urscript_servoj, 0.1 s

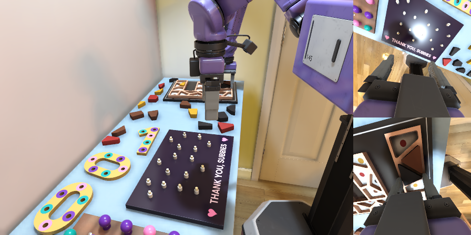R joints 145 20 -32 125 17 -18 55, 324 -452 40, 0 -1 -100, -99 16 0, 54. L joints 152 24 30 110 -19 -71 60, 461 167 233, 0 0 -100, 0 -100 0, 94. Torso joints 743. Base. Camera 505 656 473, 7 -87 -49, -100 -5 -6
servoj([2.5340, 0.3567, -0.5664, 2.1779, 0.2952, -0.3213, 0.9540]) # right
rq_move(109) # right
servoj([2.6572, 0.4165, 0.5211, 1.9236, -0.3277, -1.2431, 1.0532]) # left
rq_move(0) # left
set_torso([0.743])
set_base([0.000, 0.000, 0.0000])

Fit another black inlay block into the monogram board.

servoj([2.5396, 0.3527, -0.5689, 2.1801, 0.2961, -0.3263, 0.9557]) # right
set_base([0.000, 0.000, -0.0002])
